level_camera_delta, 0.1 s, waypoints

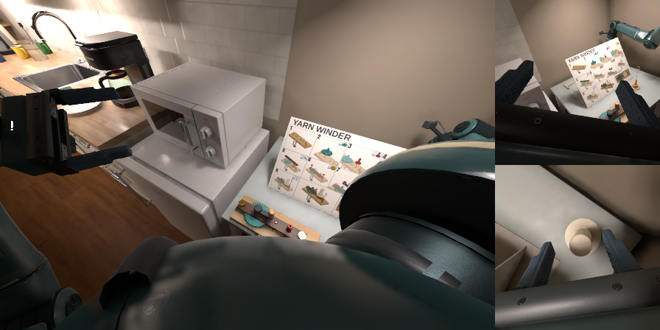R 596 476 426, -9 94 32, 97 0 25, 64. L -223 160 238, 89 7 44, 39 38 -84, 110. Base. Head -28 49. Camera 1420, 0 75 66, 100 0 0

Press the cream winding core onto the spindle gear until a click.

R501559499 L500500500 B500500500 E501498
